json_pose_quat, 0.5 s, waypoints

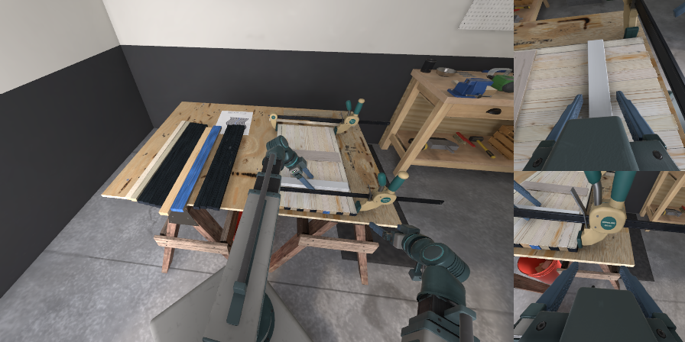R 585 88 64, 54 54 -64, 71 -70 0, 80. L 563 396 37, 47 -46 -75, -71 -71 0, 64. Camera 12 66 682, 44 57 -69, 79 -61 0
{"right": {"position": [0.585, 0.088, 0.064], "rotation": [0.162, -0.835, -0.350, -0.392], "gripper": 0.080}, "left": {"position": [0.563, 0.396, 0.037], "rotation": [0.133, 0.865, -0.357, 0.327], "gripper": 0.064}}

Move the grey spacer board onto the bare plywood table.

{"left": {"position": [0.581, 0.406, 0.065], "rotation": [0.158, 0.838, -0.342, 0.395], "gripper": 0.080}}
